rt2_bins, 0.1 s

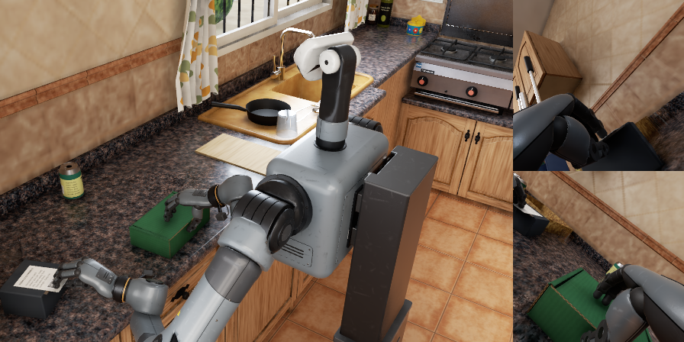R 494 -19 970, 38 12 -92, 88 27 40, 51, tips 17 13 124, 27 81 125, 6 81 125, -16 81 121. L 555 333 974, 79 38 -48, -43 -20 -88, 5, tips 17 -39 124, 25 -60 126, 6 -61 125, -14 -58 121. Base. Camera -345 917 1866, 46 -73 -50, -84 -55 4

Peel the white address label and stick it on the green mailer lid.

0 127 127 131 128 128 128 122 128 128 128 128 128 128 128 128 128 128 128 128 128 128 128 128 128 128 252 128 128 128 128 129 127 128 128 128 128 128 128 128 128 128
